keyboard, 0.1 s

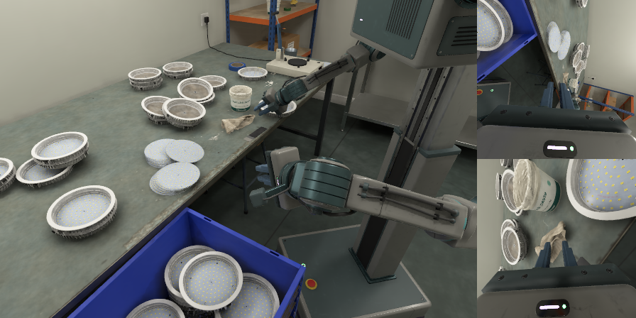R 87 595 1172, -66 64 40, 70 72 1, 22. L 52 409 504, -39 51 77, -20 -86 47, 12. Camera 1412, 0 59 81, 100 1 0

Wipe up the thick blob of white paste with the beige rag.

R> a6 r2 s6 i2 q3 l2
